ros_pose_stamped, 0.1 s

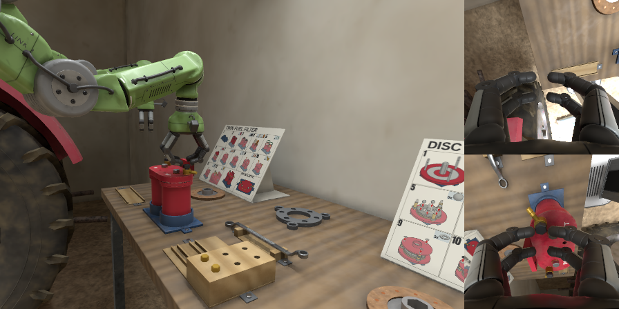R 498 -25 973, 2 13 -99, -99 13 0, 18, tips 18 -17 131, 18 17 131, -18 16 131, -18 -17 131. L 529 458 1032, 0 0 -100, -24 -97 0, 15, tips 19 15 131, 18 -16 131, -18 -15 131, -18 16 131. Base. Camera 195 -734 1109, 54 83 -14, 84 -54 2
right_pose: {position: {x: 0.4981, y: -0.0249, z: 0.9727}, orientation: {x: -0.657, y: 0.751, z: 0.045, w: 0.051}}
right_gripper: {position: 0.0180}
right_thumb: {thumb_x: 0.0185, thumb_y: -0.0168, thumb_z: 0.1309}
right_index: {index_x: 0.0184, index_y: 0.0172, index_z: 0.1306}
right_middle: {middle_x: -0.0184, middle_y: 0.0165, middle_z: 0.1306}
right_ring: {ring_x: -0.0184, ring_y: -0.0168, ring_z: 0.1307}
left_pose: {position: {x: 0.5287, y: 0.4582, z: 1.0320}, orientation: {x: 0.993, y: -0.119, z: -0.002, w: 0.002}}
left_gripper: {position: 0.0150}
left_thumb: {thumb_x: 0.0187, thumb_y: 0.0155, thumb_z: 0.1307}
left_index: {index_x: 0.0184, index_y: -0.0155, index_z: 0.1310}
left_middle: {middle_x: -0.0184, middle_y: -0.0154, middle_z: 0.1306}
left_ring: {ring_x: -0.0184, ring_y: 0.0157, ring_z: 0.1308}
base: {forward: 0.0000, left: 0.0000, turn_left: 0.000}

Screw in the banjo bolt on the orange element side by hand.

right_pose: {position: {x: 0.4896, y: -0.0262, z: 0.9720}, orientation: {x: -0.829, y: 0.555, z: 0.056, w: 0.037}}
right_gripper: {position: 0.0178}
right_thumb: {thumb_x: 0.0184, thumb_y: -0.0172, thumb_z: 0.1300}
right_index: {index_x: 0.0184, index_y: 0.0171, index_z: 0.1305}
right_middle: {middle_x: -0.0184, middle_y: 0.0160, middle_z: 0.1310}
right_ring: {ring_x: -0.0184, ring_y: -0.0169, ring_z: 0.1306}
left_pose: {position: {x: 0.5288, y: 0.4581, z: 1.0319}, orientation: {x: 0.993, y: -0.119, z: -0.002, w: 0.002}}
left_gripper: {position: 0.0151}
left_thumb: {thumb_x: 0.0187, thumb_y: 0.0159, thumb_z: 0.1307}
left_index: {index_x: 0.0184, index_y: -0.0156, index_z: 0.1309}
left_middle: {middle_x: -0.0184, middle_y: -0.0147, middle_z: 0.1306}
left_ring: {ring_x: -0.0184, ring_y: 0.0158, ring_z: 0.1308}
base: {forward: 0.0000, left: 0.0001, turn_left: 0.000}
